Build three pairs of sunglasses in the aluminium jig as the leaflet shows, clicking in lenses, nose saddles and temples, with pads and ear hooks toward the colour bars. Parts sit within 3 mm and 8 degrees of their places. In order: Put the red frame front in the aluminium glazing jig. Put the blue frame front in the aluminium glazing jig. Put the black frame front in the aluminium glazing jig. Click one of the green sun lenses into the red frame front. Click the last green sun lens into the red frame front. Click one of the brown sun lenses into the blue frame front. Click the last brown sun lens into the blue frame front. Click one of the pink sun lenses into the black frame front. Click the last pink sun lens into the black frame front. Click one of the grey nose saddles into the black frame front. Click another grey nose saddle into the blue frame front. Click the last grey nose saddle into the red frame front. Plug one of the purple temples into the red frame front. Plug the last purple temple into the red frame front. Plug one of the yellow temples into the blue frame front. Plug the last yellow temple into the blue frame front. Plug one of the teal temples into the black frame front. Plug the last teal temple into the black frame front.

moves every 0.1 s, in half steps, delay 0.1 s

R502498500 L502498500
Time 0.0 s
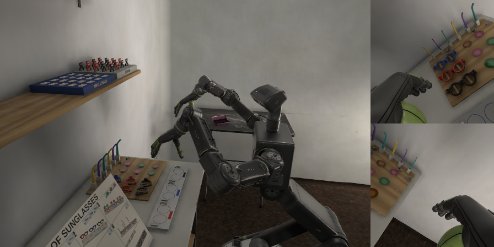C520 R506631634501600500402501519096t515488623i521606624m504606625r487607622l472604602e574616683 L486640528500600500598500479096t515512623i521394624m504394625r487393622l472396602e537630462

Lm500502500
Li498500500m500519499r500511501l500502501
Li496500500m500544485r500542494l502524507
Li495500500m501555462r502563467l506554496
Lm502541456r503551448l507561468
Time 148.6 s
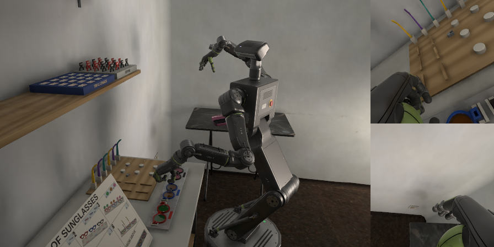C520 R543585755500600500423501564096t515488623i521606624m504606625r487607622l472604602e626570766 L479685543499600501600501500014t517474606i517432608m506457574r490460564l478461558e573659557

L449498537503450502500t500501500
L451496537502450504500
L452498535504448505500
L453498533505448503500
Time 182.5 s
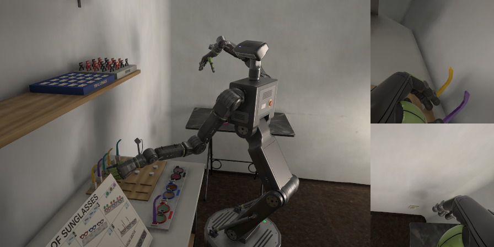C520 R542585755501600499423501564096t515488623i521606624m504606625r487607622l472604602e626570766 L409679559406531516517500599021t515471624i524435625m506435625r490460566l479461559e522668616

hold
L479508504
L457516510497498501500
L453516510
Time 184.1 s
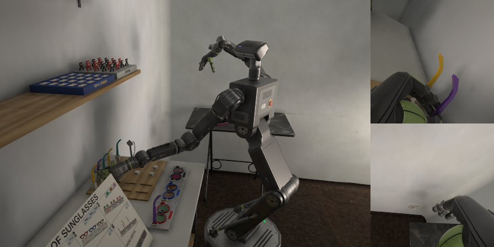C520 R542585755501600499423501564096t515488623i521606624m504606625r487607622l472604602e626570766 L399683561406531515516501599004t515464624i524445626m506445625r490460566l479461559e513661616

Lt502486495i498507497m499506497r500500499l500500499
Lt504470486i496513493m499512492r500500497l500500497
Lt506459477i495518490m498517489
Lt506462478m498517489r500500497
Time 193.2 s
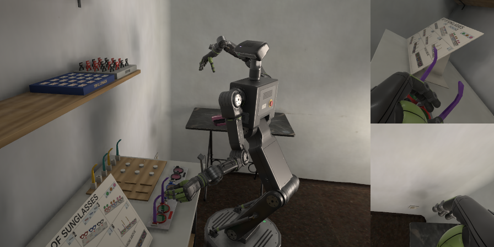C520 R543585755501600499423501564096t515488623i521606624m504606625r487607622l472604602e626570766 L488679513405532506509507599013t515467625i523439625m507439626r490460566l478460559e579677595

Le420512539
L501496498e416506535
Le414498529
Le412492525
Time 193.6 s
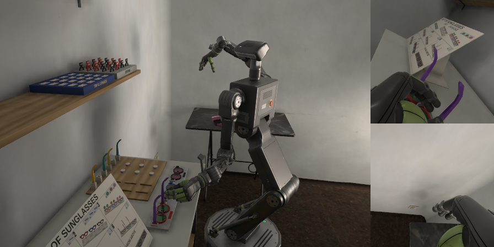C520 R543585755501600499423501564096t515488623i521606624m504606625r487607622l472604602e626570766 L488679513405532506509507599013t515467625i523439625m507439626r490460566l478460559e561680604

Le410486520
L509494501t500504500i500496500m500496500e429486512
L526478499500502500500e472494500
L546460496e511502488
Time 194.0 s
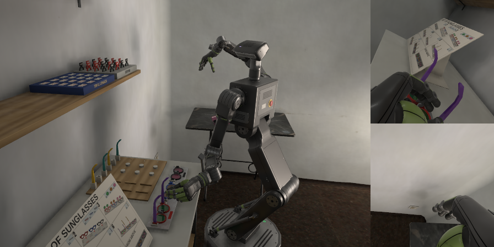C520 R542585755501600499423501564096t515488623i521606624m504606625r487607622l472604602e626570766 L489678514406532506509506599017t515469625i523437625m507437626r490460566l478460559e543677608

L568442493e531506478
L582434489
L583430488
L577432486
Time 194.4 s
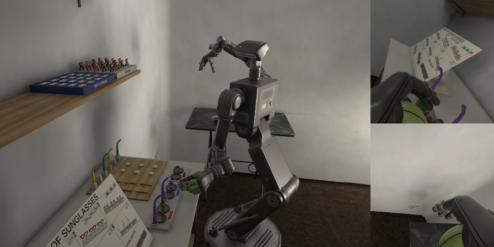C520 R543585755501600499423501564096t515488623i521606624m504606625r487607622l472604602e626570766 L504665512406532507509506599021t515471625i523435625m507435626r490460566l478460559e548678604

L567440488
L554452490
L538466494
L523478497
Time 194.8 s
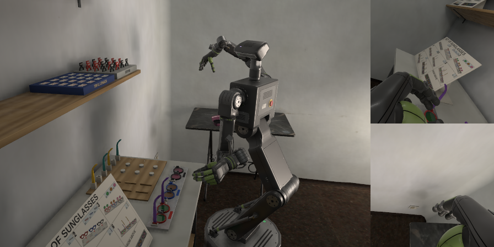C520 R543585755501600499423501564096t515488623i521606624m504606625r487607622l472604602e626570766 L518653509406532507509506599021t515471625i523435625m507435626r490460566l478460559e557678596

L510490499e501498491
hold
hold
hold
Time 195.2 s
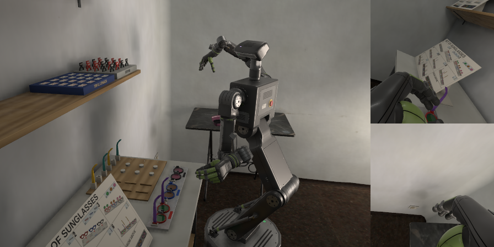C520 R543585755501600499423501564096t515488623i521606624m504606625r487607622l472604602e626570766 L520652509406532507509506599021t515471625i523435625m507435626r490460566l478460559e559678593

hold
B497498491
B492493475
B487488459
B485486451
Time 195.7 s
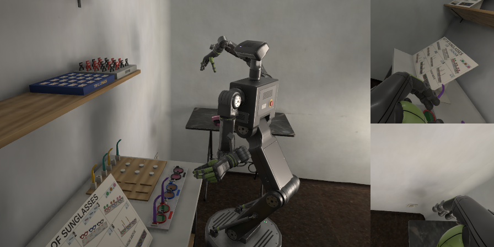C520 R547585757501600500425501566096t515488623i521606624m504606625r487607622l472604602e631570765 L516652512406532510513506599021t515471625i523435625m507435626r490460566l478460559e559678595

B486487454
B490491468
B496497487
hold
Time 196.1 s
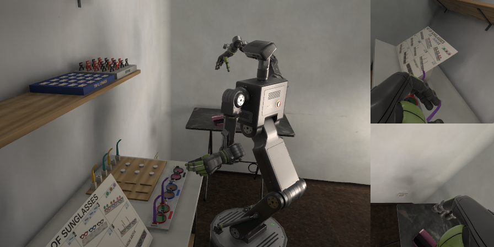C520 R573585764500600499435500576096t515488623i521606624m504606625r487607622l472604602e655570761 L510651525408532522526507596021t515471625i523435625m507435626r490460566l478460559e561678602

hold
hold
hold
hold
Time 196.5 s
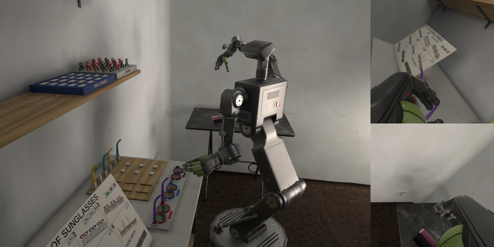C520 R570585764501600499435501576096t515488623i521606624m504606625r487607622l472604602e655570761 L507652525408532522526506596021t515471625i523435625m507435626r490460566l478460559e560678602

hold
hold
hold
L495500502
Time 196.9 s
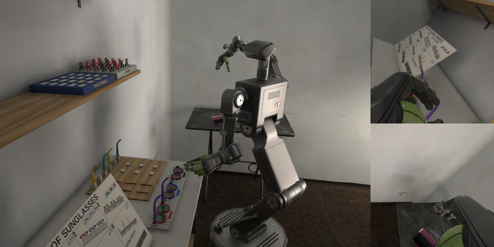C520 R572585764500600499435501576096t515488623i521606624m504606625r487607622l472604602e655570761 L508651525408532522526506596021t515471625i523435625m507435626r490460566l478460559e561678602

L480502508
L458506515
L433510524
L414514530500498500500
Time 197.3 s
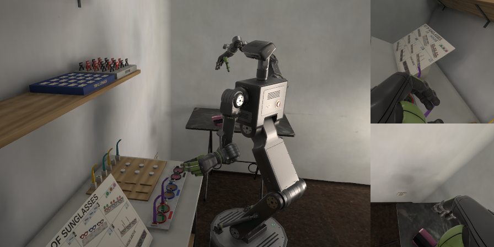C520 R572585764500600499435501576096t515488623i521606624m504606625r487607622l472604602e655570761 L504652527408532522526506596021t515471625i523435625m507435626r490460566l478460559e558678604

L406518529502498501500e444494541
L404520529503498499500e441490540
L404522524503496499500
L404522522
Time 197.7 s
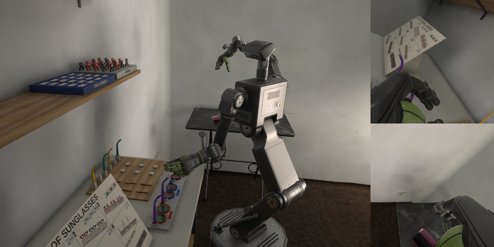C520 R572585764500600499435501576096t515488623i521606624m504606625r487607622l472604602e655570761 L483657533408532522525505597021t515471625i523435625m507435626r490460566l478460559e547677612

L405524520502496501500
L406526517503496499500
L407526515503496499500
L407526515502496501500
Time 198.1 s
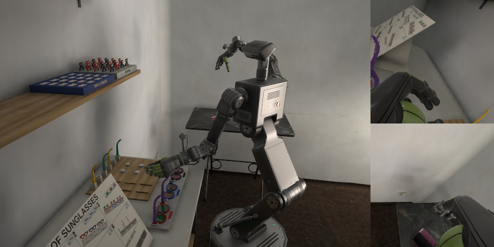C520 R571585764500600499435501576096t515488623i521606624m504606625r487607622l472604602e655570761 L461663537407532520522504597021t515471625i523435625m507435626r490460566l478460559e536673618

L405526514502496501500
L405528514503496499500
L406528512503496499500
L407526510503496499500
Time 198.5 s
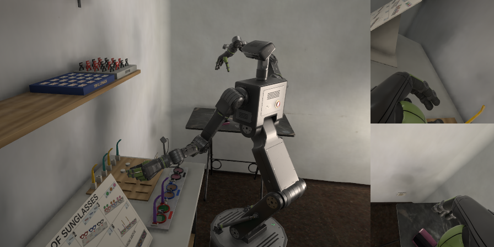C520 R571585764500600499435501576096t515488623i521606624m504606625r487607622l472604602e655570761 L439669540407532518520502598021t515471625i523435625m507435626r490460566l478460559e526668620

L408526513502496501500
L412526512502496501500
L422524510
L435518508
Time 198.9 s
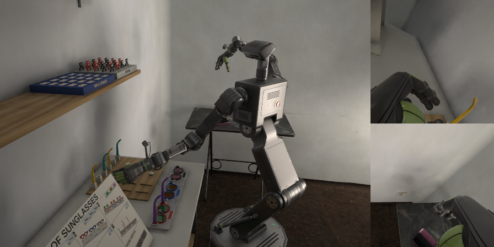C520 R571585764501600499435501576096t515488623i521606624m504606625r487607622l472604602e655570761 L418676543407532517518500598021t515471625i523435625m507435626r490460566l478460559e516661617

L457512506
L475506504
L489500502
hold
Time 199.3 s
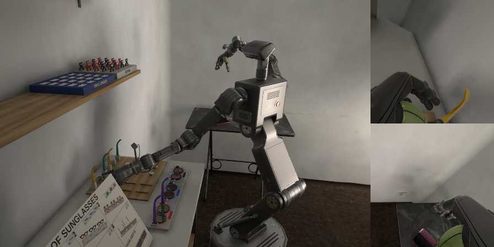C520 R571585764501600499435501576096t515488623i521606624m504606625r487607622l472604602e655570761 L407680545407532516517500598021t515471625i523435625m507435626r490460566l478460559e512657611

L503496499
hold
L501498498
L480506501500498500500
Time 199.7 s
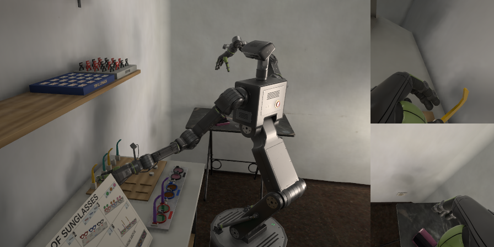C520 R571585764500600499435501576096t515488623i521606624m504606625r487607622l472604602e655570761 L406680545407532516517500598021t515471625i523435625m507435626r490460566l478460559e511656611

L460512504
L457512506
L466510505
L484504503
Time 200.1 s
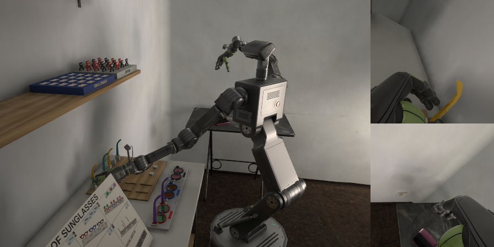C520 R571585764501600499435501576096t515488623i521606624m504606625r487607622l472604602e655570761 L398683546406532516516500599021t515471625i523435625m507435626r490460566l478460559e509652604

L498498499
hold
L504496501
Lt500493500i500505500m500506500
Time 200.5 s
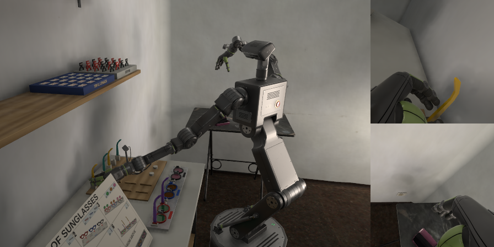C520 R571585764500600499435501576096t515488623i521606624m504606625r487607622l472604602e655570761 L396683546406532515516500599021t515471625i523435625m507435626r490460566l478460559e508650600

hold
Lt500493500i500505500m500506500
Lt500494500i500505500m500506500
Lt500494500i500505500m500506500
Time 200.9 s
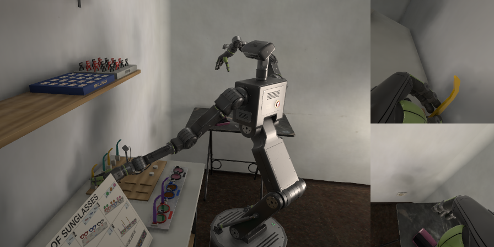C520 R571585764501600499435501576096t515488623i521606624m504606625r487607622l472604602e655570761 L396683546406532516516500599008t515464625i523440626m507441626r490460566l478460559e508651600

Lt500494500i500506500m500506500
Lt500499499i500506500m499502499
Lt501489496i499504498m499506497
Lt503472488i498511495m499512493r500500497l501500498
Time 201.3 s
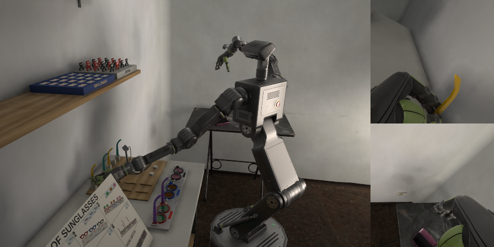C520 R571585764501600499435501576096t515488623i521606624m504606625r487607622l472604602e655570761 L396683546406532516516500599003t515463626i524445626m506445626r490460566l478460559e508651600

Lt506459478i496516491m498518489
Lt506458475i496519490m498520487r500500497l501499497
Lm497520488r500500497
L503496499t506459476i498520490l501500498
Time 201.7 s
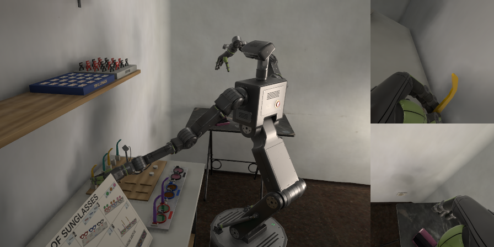C520 R571585764501600499435501576096t515488623i521606624m504606625r487607622l472604602e655570761 L396683546406532516516500599000t515459624i521445625m507446625r490460563l479460556e508651600

L503488499r500500497l500500498
L503476499l500500498
L503466499r500499497l500500498
L504462500
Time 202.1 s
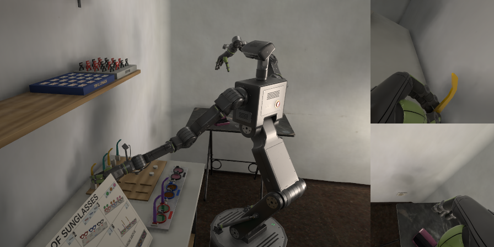C520 R571585764501600499435501576096t515488623i521606624m504606625r487607622l472604602e655570761 L396680546406532516516500599000t514459624i523445625m506446625r490460560l479460554e507650602

L504460500r500499498l500499498
L504456501
L510456497
L521462491500498500500r500499499l500499499
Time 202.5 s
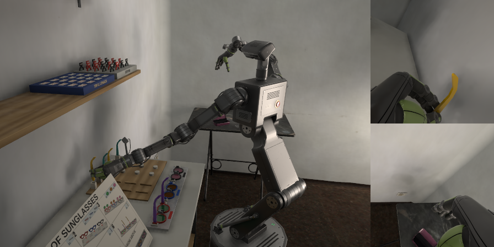C520 R571585764501600499435501576096t515488623i521606624m504606625r487607622l472604602e655570761 L396672546407532516517500599000t514459624i523445625m506446625r490459558l478459552e503647609

L529472490e493492530
L532484495e499500525
L524492498r500499499e505506515
Le503504503
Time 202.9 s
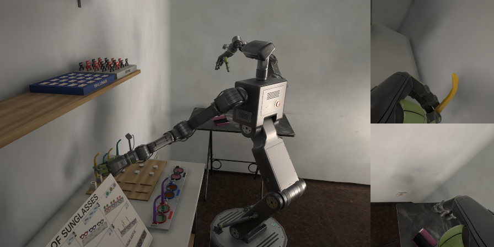C520 R571585764501600499435501576096t515488623i521606624m504606625r487607622l472604602e655570761 L402667544406532515516500599000t514459624i523445625m506446625r490458557l478458551e502645616

L505496498
hold
L503496499
hold
hold
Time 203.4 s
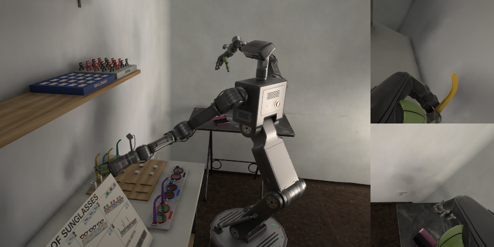C520 R571585764501600499435501576096t515488623i521606624m504606625r487607622l472604602e655570761 L403667544406532515516500599000t514459624i523445625m506446625r490458556l478458551e503646616

L504494500
hold
hold
hold
B502498504
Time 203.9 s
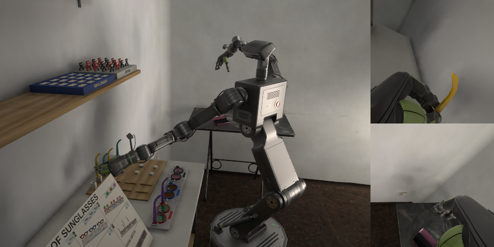C520 R571585764501600499435501576096t515488623i521606624m504606625r487607622l472604602e655570761 L403667544406532515516500599000t514459624i523445625m506446625r490458556l478458551e503646616

B509491516
B519482534
B529474549
L502492512500500500500 B535469558
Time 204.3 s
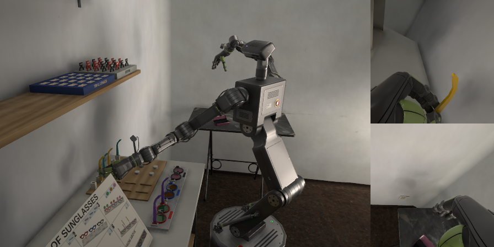C520 R564584766500600500429500571096t515488623i521606624m504606625r487607622l472604602e650570768 L411667535406532508508500600000t514459624i523445625m506446625r490458556l478458551e504646617

B538467563
B537468563
Lt505460476r499499500 B533471556
B526477545
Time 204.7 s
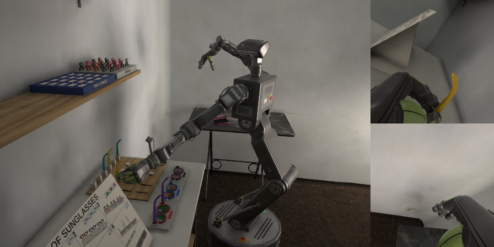C520 R540586779501600499417501556096t515488623i521606624m504606625r487607622l472604602e625570794 L434666523406532490489500599000t514459624i523445625m506446625r490458556l478458551e511646617

B517485530
B507493514
hold
hold
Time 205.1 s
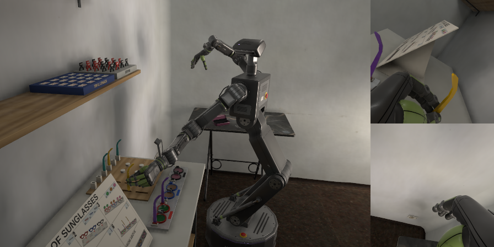C520 R530585781501600499413501550096t515488623i521606624m504606625r487607622l472604602e611570805 L445667517407532483482500598000t514459624i523445625m506446625r489457556l478458551e515646618

hold
hold
hold
hold
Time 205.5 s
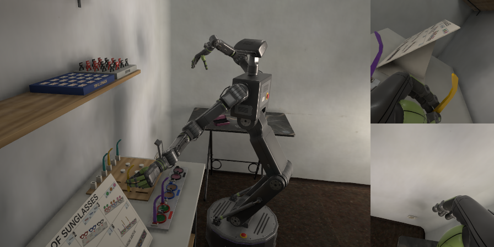C520 R531585779501600500413501550096t515488623i521606624m504606625r487607622l472604602e611570805 L445667516407532483482500598000t514459624i523445625m506446625r489457556l478458551e514646618

hold
hold
hold
L516498516
